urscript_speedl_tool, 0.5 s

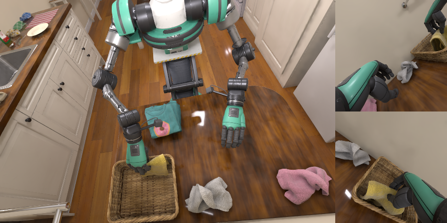R -219 650 191, -1 100 -1, 2 -1 -100, 5, tips 13 41 122, 20 61 125, 4 62 125, -13 57 122, -28 56 109. L 99 632 258, -15 87 -47, 24 49 84, 36, tips 15 -21 124, 21 -72 126, 4 -72 126, -13 -73 122, -28 -75 110. Base. Camera 1556, -17 82 55, 98 20 0

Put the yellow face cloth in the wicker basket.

speedl(in_tool([0.001, 0.056, 0.026, 0.00, 0.00, 0.00]), a=5) # right
rq_move(255) # right
set_thumb([0.000, 0.000, 0.000]) # right
set_index([0.000, 0.000, 0.000]) # right
set_middle([0.000, 0.000, 0.000]) # right
set_ring([0.000, 0.000, 0.000]) # right
set_little([0.000, 0.000, 0.000]) # right
speedl(in_tool([0.000, 0.000, 0.000, 0.00, 0.00, 0.00]), a=5) # left
rq_move(160) # left
set_thumb([0.000, 0.000, 0.000]) # left
set_index([0.000, 0.000, 0.000]) # left
set_middle([0.000, 0.000, 0.000]) # left
set_ring([0.000, 0.000, 0.000]) # left
set_little([0.000, 0.000, 0.000]) # left
set_base([0.000, 0.000, 0.000])
